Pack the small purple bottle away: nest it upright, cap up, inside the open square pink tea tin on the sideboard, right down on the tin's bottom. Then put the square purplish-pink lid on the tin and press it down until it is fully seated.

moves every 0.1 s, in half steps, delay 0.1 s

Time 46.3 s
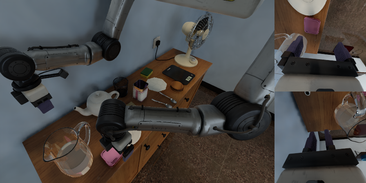C545 R422596321500600500580500440027e469566386 L488617296500600500575500434094e569568300

L461562521500496500500
L462578519500496500500
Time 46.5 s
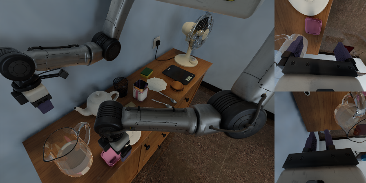C545 R422596321500600500580500440027e469566386 L484623298500600500576500435094e564568303

L472586515
L482584509
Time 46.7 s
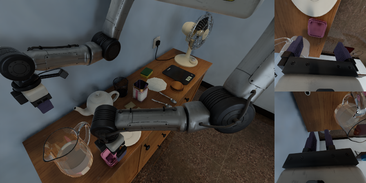C545 R422596321500600500580500440027e469566386 L480631300500600500577500436094e558567306

L491568504
L497548501
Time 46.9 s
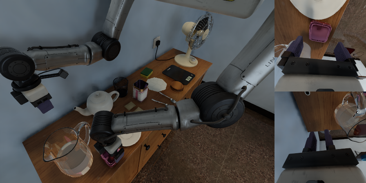C545 R422596321500600500580500440027e469566386 L479640301501600500577500436094e554565308

L502526501
hold
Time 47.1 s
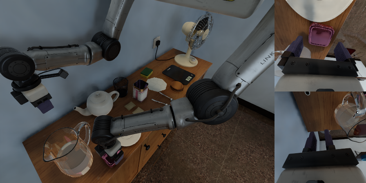C545 R422596321500600500580500440027e469566386 L479644301500600500577500436094e553565309

hold
L501500498
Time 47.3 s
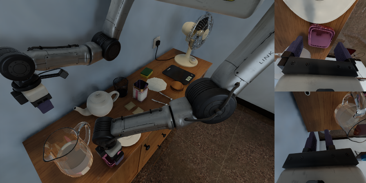C545 R422596321500600500580500440027e469566386 L479644301500600500577500436094e553565309

hold
hold
L500520500500504500500
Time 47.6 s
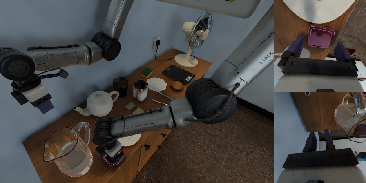C545 R422596321500600500580500440027e469566386 L479645301500600500577500436094e553565309

L502542501500508500500
L501548503
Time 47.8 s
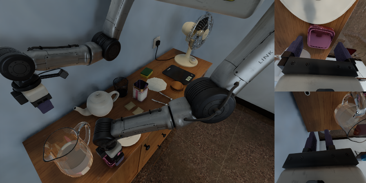C545 R422596321500600500580500440027e469566386 L479649301500600500575500434094e550564309

L499538502
L498522499
